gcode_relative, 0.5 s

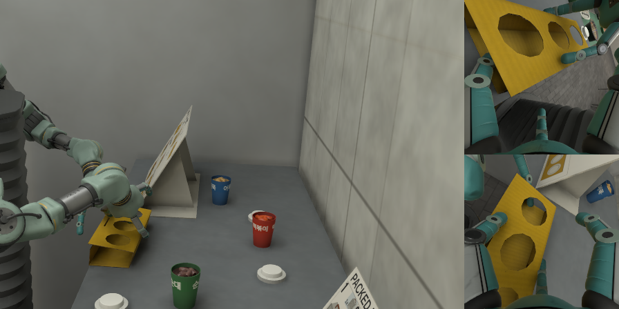R 474 -89 79, 33 70 -64, 93 -35 10, 120, tips 0 -68 147, 59 34 147, -58 34 147. L 401 -13 37, 15 -81 -57, -7 -59 81, 142, tips 0 109 129, 71 -41 146, -71 -41 147. Base. Camera 288 -1488 683, 30 91 -29, 96 -29 6

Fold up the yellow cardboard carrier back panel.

T1 G91 G1 X-1.8 Y6.0 Z0.7 A-0.5 B-1.1 C0.1 S117.6
T1 M100 (thumb) 0.0 0.8 -1.0
T1 M100 (middle) -0.7 -0.9 0.6
T2 G91 G1 X-0.3 Y-0.4 Z-1.0
